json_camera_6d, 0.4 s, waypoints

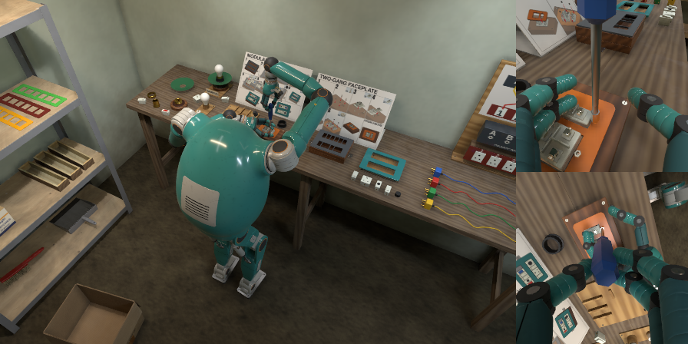R 63 -330 1846, 1 68 73, -75 48 -45, 12, tips 0 -14 146, 12 18 146, -12 12 146. L 71 -220 1950, 94 30 18, -11 74 -67, 51, tips 0 35 145, 12 -33 147, -12 -33 147. Base. Camera 2171, 0 -68 -73
{"right": {"position": [0.063, -0.330, 1.846], "rotation": [0.660, 0.546, -0.516, -0.752, 0.485, -0.447], "gripper": 0.012, "thumb": [0.000, -0.014, 0.146], "index": [0.012, 0.018, 0.146], "middle": [-0.012, 0.012, 0.146]}, "left": {"position": [0.071, -0.220, 1.950], "rotation": [0.331, -0.605, -0.724, -0.106, 0.738, -0.666], "gripper": 0.051, "thumb": [0.000, 0.035, 0.145], "index": [0.012, -0.033, 0.147], "middle": [-0.012, -0.033, 0.147]}, "base": [0.000, 0.000, 0.000]}

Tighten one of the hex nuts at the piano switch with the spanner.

{"right": {"position": [0.067, -0.327, 1.845], "rotation": [-0.187, 0.725, -0.663, -0.982, -0.141, 0.123], "gripper": 0.001, "thumb": [0.000, -0.002, 0.141], "index": [0.012, 0.006, 0.142], "middle": [-0.012, 0.007, 0.144]}, "left": {"position": [0.072, -0.221, 1.950], "rotation": [0.328, -0.604, -0.727, -0.111, 0.739, -0.665], "gripper": 0.050, "thumb": [0.000, 0.035, 0.145], "index": [0.012, -0.033, 0.147], "middle": [-0.012, -0.033, 0.146]}, "base": [0.000, 0.000, 0.000]}
